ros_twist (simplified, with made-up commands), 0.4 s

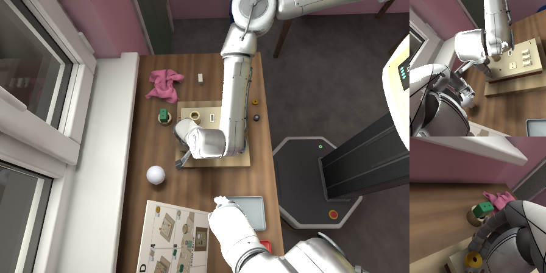R 663 -4 85, 0 0 -100, 56 -83 0, 20, tips 16 33 134, 26 69 135, 6 68 134, -11 47 60. L 533 269 288, 0 0 -100, -50 86 0, 74, tips 9 10 133, 16 -112 134, 6 -47 80, -11 -43 71. Base. Camera 578 290 871, 2 -37 -93, -100 0 -3

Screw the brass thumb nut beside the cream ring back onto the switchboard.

right_twist: {linear: {x: 0.001, y: -0.004, z: 0.003}, angular: {x: -0.01, y: 0.00, z: 1.43}}
right_gripper: {position: 0.031}
right_thumb: {thumb_x: -0.003, thumb_y: -0.015, thumb_z: 0.000}
right_index: {index_x: 0.000, index_y: 0.016, index_z: 0.001}
right_middle: {middle_x: 0.001, middle_y: 0.021, middle_z: 0.002}
right_ring: {ring_x: 0.000, ring_y: -0.002, ring_z: 0.009}
left_twist: {linear: {x: -0.001, y: -0.001, z: 0.001}, angular: {x: 0.00, y: 0.00, z: 0.00}}
left_gripper: {position: 0.074}
left_thumb: {thumb_x: 0.000, thumb_y: 0.000, thumb_z: 0.000}
left_index: {index_x: 0.000, index_y: 0.000, index_z: 0.000}
left_middle: {middle_x: 0.000, middle_y: 0.000, middle_z: 0.000}
left_ring: {ring_x: 0.000, ring_y: 0.000, ring_z: 0.000}
cmd_vel: {linear: {x: 0.000, y: 0.000}, angular: {z: 0.000}}
